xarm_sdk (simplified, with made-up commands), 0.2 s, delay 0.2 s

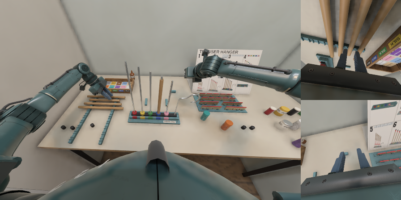R 627 -199 967, 74 3 -67, 4 -100 0, 35. L 567 289 839, 0 -46 -89, 100 1 0, 21. Base. Head 3 46. Camera 110 4 1288, 70 3 -72, 5 -100 0
right.set_servo_cartesian([626.7, -199.2, 966.8, 179.7, -47.8, 2.7])
right.set_gripper_position(268)
left.set_servo_cartesian([567.5, 289.2, 838.8, -180.0, 27.1, 90.6])
left.set_gripper_position(162)
base.move(0.0, 0.0, 0.0)
head.move(2.8, 45.7)

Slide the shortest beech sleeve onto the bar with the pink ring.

left.set_servo_cartesian([566.6, 289.5, 810.2, -180.1, 27.0, 90.5])
head.move(3.0, 45.6)
